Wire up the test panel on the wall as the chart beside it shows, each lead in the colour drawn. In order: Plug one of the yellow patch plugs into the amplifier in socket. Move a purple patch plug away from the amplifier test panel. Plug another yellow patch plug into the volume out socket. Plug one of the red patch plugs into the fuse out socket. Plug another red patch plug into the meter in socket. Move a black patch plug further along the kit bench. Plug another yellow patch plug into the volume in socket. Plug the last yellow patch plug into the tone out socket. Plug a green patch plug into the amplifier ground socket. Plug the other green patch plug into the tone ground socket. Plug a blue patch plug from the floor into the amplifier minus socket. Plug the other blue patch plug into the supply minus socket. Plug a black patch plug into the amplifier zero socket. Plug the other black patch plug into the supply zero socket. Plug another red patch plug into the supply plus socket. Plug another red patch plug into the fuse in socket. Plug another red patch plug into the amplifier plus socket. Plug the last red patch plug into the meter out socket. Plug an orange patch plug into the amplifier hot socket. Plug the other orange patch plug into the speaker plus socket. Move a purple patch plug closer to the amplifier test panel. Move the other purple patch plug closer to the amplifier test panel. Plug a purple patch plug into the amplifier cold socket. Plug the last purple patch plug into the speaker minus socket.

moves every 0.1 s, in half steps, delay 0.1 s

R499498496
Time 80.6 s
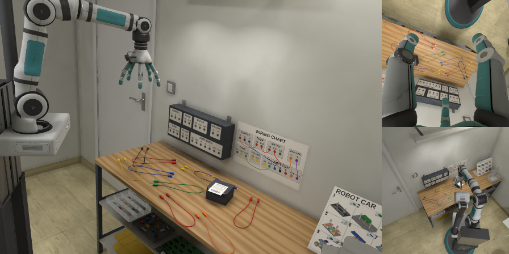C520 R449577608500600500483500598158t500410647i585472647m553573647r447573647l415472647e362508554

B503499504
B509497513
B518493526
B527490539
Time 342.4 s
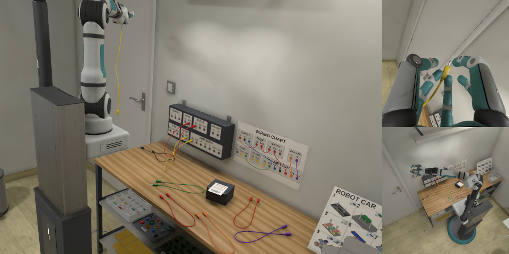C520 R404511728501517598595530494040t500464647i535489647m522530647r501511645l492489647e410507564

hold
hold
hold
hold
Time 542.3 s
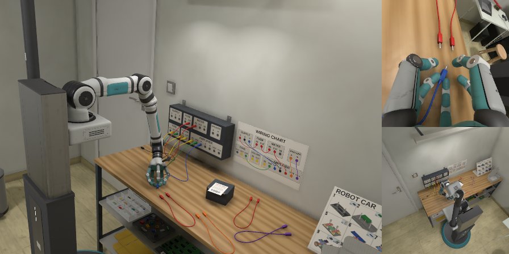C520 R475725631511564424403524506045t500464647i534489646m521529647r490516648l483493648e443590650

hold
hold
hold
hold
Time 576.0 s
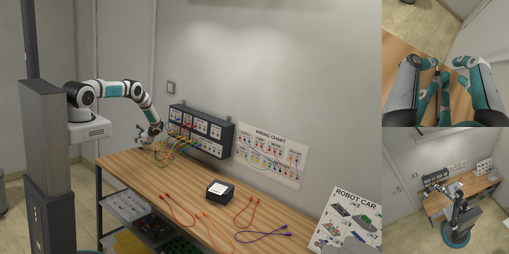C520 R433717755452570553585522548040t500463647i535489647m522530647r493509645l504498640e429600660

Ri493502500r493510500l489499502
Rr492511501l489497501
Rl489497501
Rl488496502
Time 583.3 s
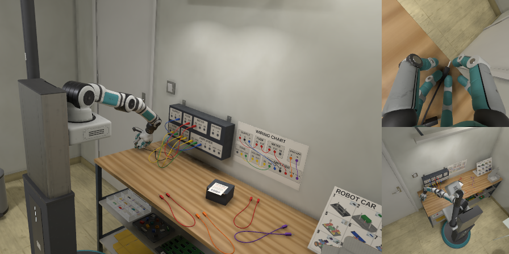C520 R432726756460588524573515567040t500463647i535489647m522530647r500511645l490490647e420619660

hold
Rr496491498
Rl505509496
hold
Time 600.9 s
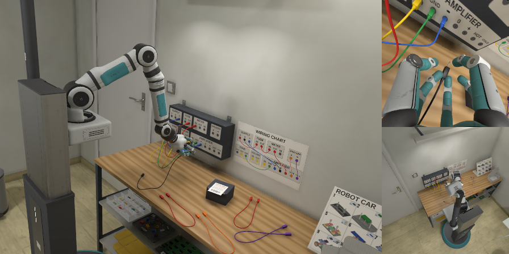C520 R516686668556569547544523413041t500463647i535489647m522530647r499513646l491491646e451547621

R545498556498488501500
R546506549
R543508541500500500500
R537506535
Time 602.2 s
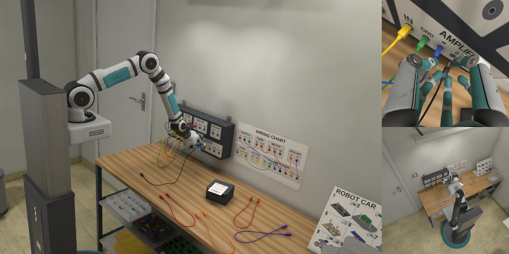C520 R530688684553570549548522415045t500457647i531490647m522530647r499513646l491491646e453556626

hold
hold
hold
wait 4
R503496503
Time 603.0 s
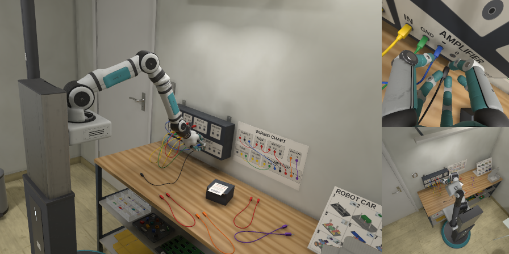C520 R530688684553570549548522415049t500451647i525492647m522530647r499513646l491491646e453556626

R507494508498500501500
R510494509
R510494509
R507498506
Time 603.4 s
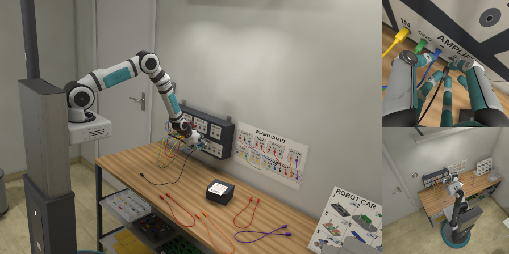C520 R533687686553570548548522415049t500451647i525492647m522530647r499513646l491491646e453557627

R503500503501500502500
R505500502
R504500500
R503502501
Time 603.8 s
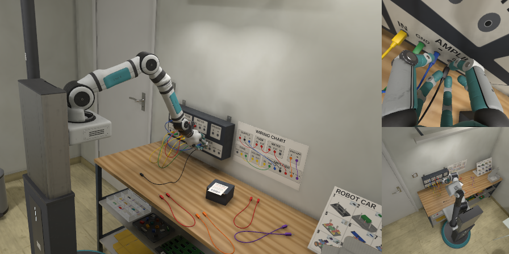C520 R534688687552571548548522415049t500451647i525492647m522530647r499513646l491491646e454558627

R503502501
R503500501
R503496501
hold
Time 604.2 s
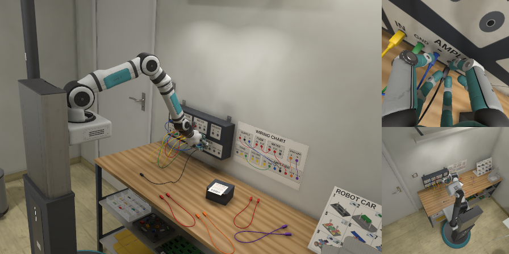C520 R534688688552571548548522415049t500451647i525492647m522530647r499513646l491491646e454559627

R500496500
hold
hold
hold
R499498498506500493500
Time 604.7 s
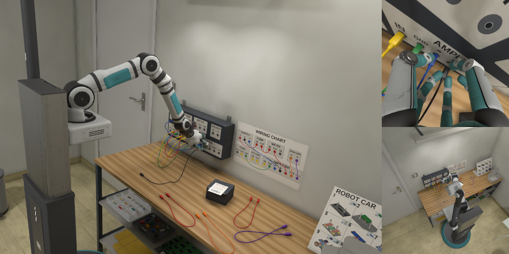C520 R535688688552571548548522415050t500451647i525492647m522530647r498513646l491491646e454559627

R499498498512500487500
R500498500509500490500
R503496501
R506496504
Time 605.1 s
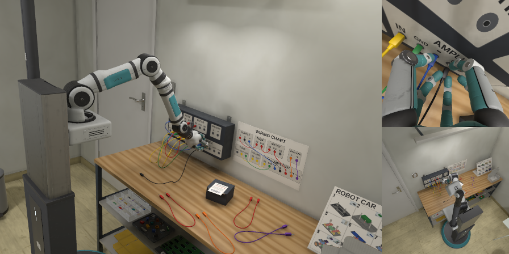C520 R535688688556565552550524416050t500451647i525492647m522530647r498513647l491491646e454560627

R507498506
R506498504
R503498501
hold
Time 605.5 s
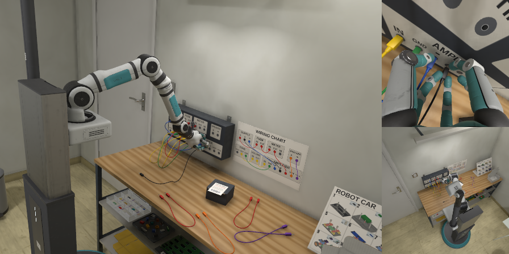C520 R536688689556565552550524417050t500451647i525492647m522530647r498513647l490491647e455561627

hold
Rt500522500i496501500m492490500r494509500l490497500
Rt500524500
Rt500522500m493490500r494509500l490496500
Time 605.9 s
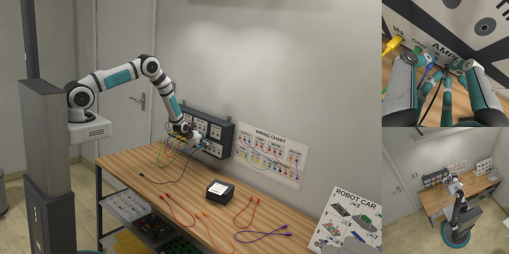C520 R536687689556564552550524417042t500462648i524492647m519526647r496516646l487491646e455561627

Rt500510499r494507500l489497500
Rr496500501l495501501
Rr497497501l498504501
Rr498496500
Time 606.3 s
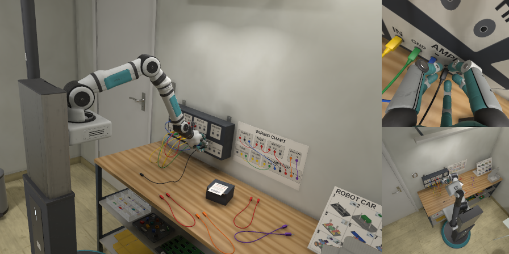C520 R536688689556564552550524417031t500477647i521493647m514519647r489522647l478489646e455561627

Rl501503500
Rr499498499
hold
hold
R497500497506500493500
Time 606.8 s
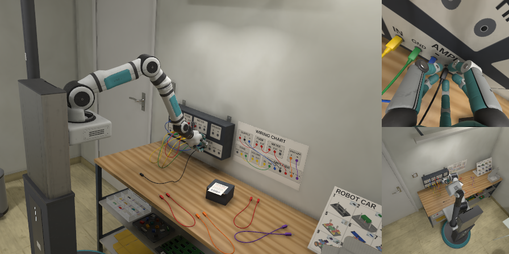C520 R536688689556565552550524417029t500477647i521493647m514519647r487518646l478493647e455561627

R493502494510500488500
R495506491517498483500
R496508495521498477500
R496508495522498474500
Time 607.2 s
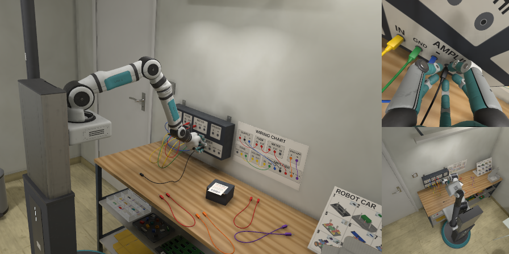C520 R535689689563550559553527420029t500477647i521493647m514519647r487518646l479493647e457566627

R497508497522498474500
R496508495524498474500
R499508496522498474500
R499506496518498480500
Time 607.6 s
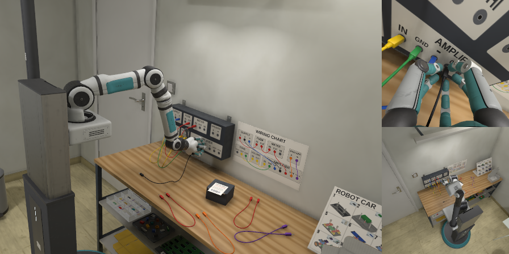C520 R535690688569527567560530426029t500477647i521493647m514518647r487518646l479493647e460578628

R497504497514498486500
R497500497507498491500
hold
R499498498502500499500
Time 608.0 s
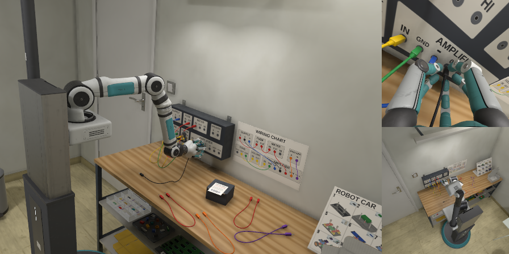C520 R535690688570518569563530428029t500477647i521493647m514518647r487518646l479493647e461583627

hold
Rt500502500i498501500m499498500r501499500l502501500
Rt500505500i495502500m497496500r503496500l505502500
Rm497496500
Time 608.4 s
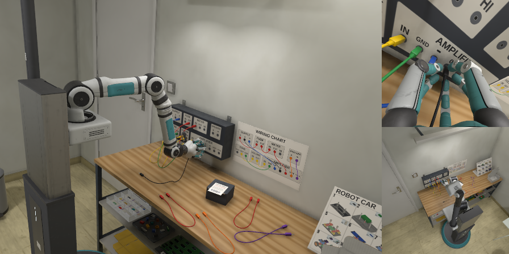C520 R535691688570517569563530429026t500479647i520494647m513517647r488517647l480493647e461584627

Rt500505500i494502500m497496500r503496500l505502500
Rt500505500i494502500m497495500r503496500l505502500
Rt500505500i494502500m497495500r503496500l505502500
Rt500505500i494502500m496495500r503496500l505502500
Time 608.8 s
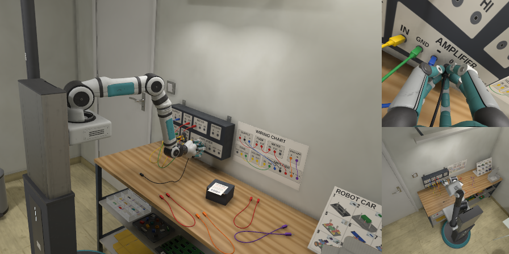C520 R535691688570517569563530429014t500485647i513496647m509512647r491513647l485495647e461584627

Rt500505500i496501499m496495499r503495500l501500499
Rt500501499i496501498m498498498r501498498l503501498
Rt500512492i481506487m489485488r511485488l519506488
Rt500522483i468510473m481474474r520473474l533510474
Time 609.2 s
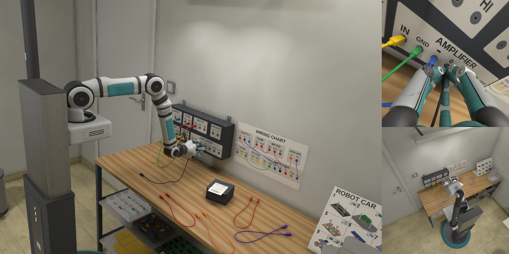C520 R535691688570517569563530429010t500487646i512496647m507510647r492511647l487496647e461584627

Rt500529477i460513461m477468463r524468463l540512463
Rm478468465r524469465l538511465
Rt500527479l537510466
Ri461512463r524471466l537509466
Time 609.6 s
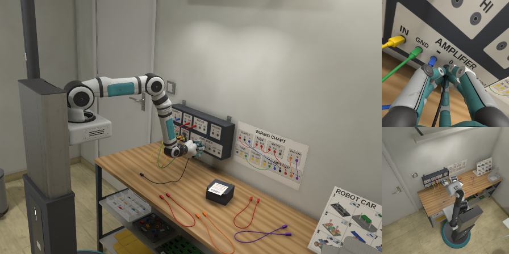C520 R535690688570517569563530429007t500489645i511497647m506509646r492509645l489498646e461584627

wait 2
R506500504
R512500510
R516498515
R520498518
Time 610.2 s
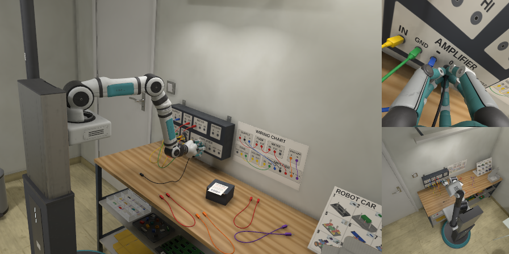C520 R536690689570517569563531429007t500489645i511497646m506509646r492509645l489498646e461585628

R520498518
R522496518m478468465r523470466l537510465
hold
hold
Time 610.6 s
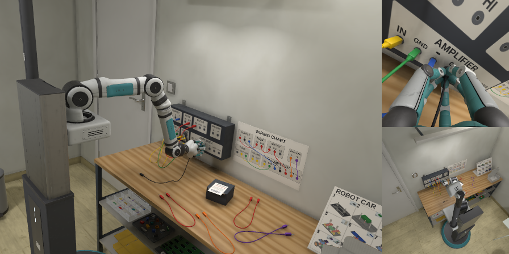C520 R536691690570517569563531429006t500490645i511497646m506510645r492509645l489498645e461586628

R515498511
R508498505
R502498499
R496498495
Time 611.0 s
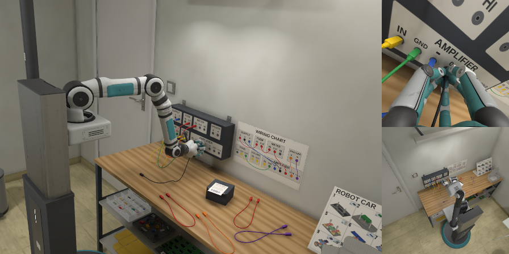C520 R536691690570517569563530429006t500489645i511497646m506510645r492509645l489498645e461585628

R496498495
hold
hold
R499498496t500514491i478507484m487482485r514483485l521506485
R499498498t500501500i499500500m500499500r500499500l501500500
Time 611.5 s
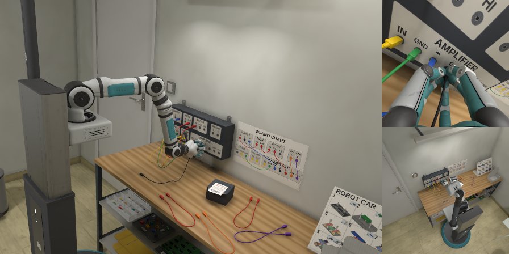C520 R536691690570517569563530429007t500489645i511497646m506510646r492509645l489498646e461585628

Rt500499500i501500500m500501500r500501500l499500500
R499498498
R492498490t500500499m500500499r500500499l500500499
R482498481t500500499i500500499m500500499l500500499
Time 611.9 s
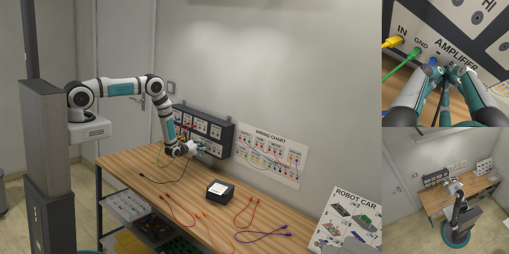C520 R535691689570517569563530429012t500487646i514496647m507512646r491511646l486497646e461584628

R472496470t500496499i503499499m503503499r498503499l496499499
R465496464t500490500i510496499m506507500r495507500l492497500
R462492463498500501500t500487501i512495500m508510501r494510501l489496501
R461490464497500503500t500486501i513495500m509511501r493511501l488495501
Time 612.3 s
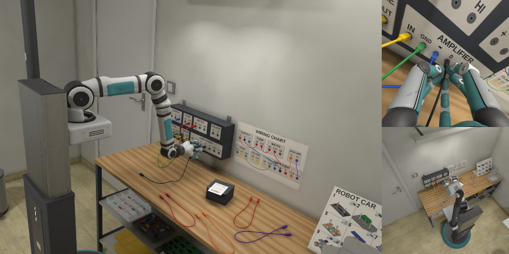C520 R528690682570518569563530428026t500478645i520494646m511517646r487516646l480495646e462580626

R463484465496500506500t500487501i512496501m508510501r493511501l488495501
R465482464494500507500t500488501i512496501m508510501r493511501l488495501
R465482464494500507500t500489500i512496500m508510500r493511500l488496500
R462482463494500507500t500489500i511496500m508510500r493510500l488496500
